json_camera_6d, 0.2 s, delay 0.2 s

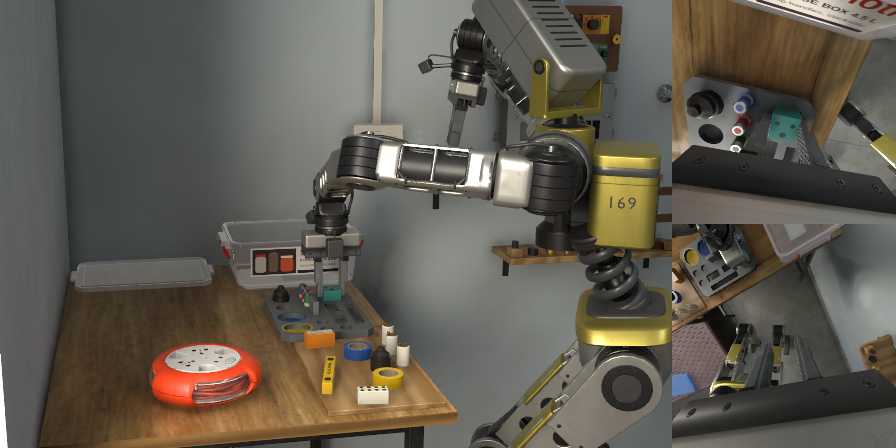R 238 -173 1952, -18 96 22, 2 -22 97, 30. L -10 132 1925, 0 97 22, 98 -5 21, 35. Base. Camera 594, 1 -97 -23
{"right": {"position": [0.238, -0.173, 1.952], "rotation": [-0.984, -0.178, -0.016, 0.024, -0.221, 0.975], "gripper": 0.030}, "left": {"position": [-0.010, 0.132, 1.925], "rotation": [-0.214, -0.220, 0.952, 0.977, -0.046, 0.209], "gripper": 0.035}, "base": [0.000, 0.000, 0.000]}

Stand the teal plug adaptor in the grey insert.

{"right": {"position": [0.238, -0.173, 1.952], "rotation": [-0.984, -0.178, -0.016, 0.024, -0.221, 0.975], "gripper": 0.030}, "left": {"position": [-0.010, 0.133, 1.925], "rotation": [-0.214, -0.220, 0.952, 0.977, -0.045, 0.210], "gripper": 0.042}, "base": [0.000, 0.000, 0.000]}
